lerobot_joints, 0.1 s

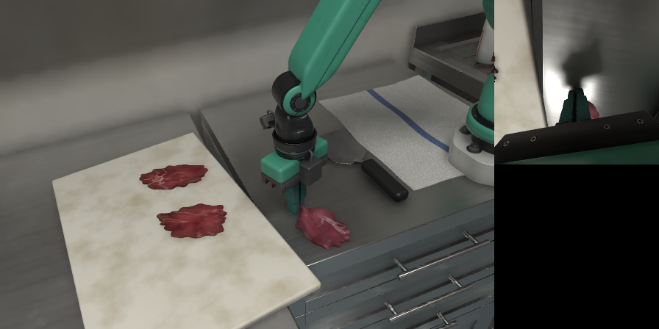R joints -39 30 116 34 63, 316 259 12, 0 0 -100, -40 -91 0, 4. Camera 129 760 507, 39 -70 -60, -90 -42 -9
{"j1.pos": -39.4, "j2.pos": 30.2, "j3.pos": 116.2, "j4.pos": 33.6, "j5.pos": 63.2, "grip.pos": 3}

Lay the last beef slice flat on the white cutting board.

{"j1.pos": -40.0, "j2.pos": 27.1, "j3.pos": 116.5, "j4.pos": 36.4, "j5.pos": 63.8, "grip.pos": 6}
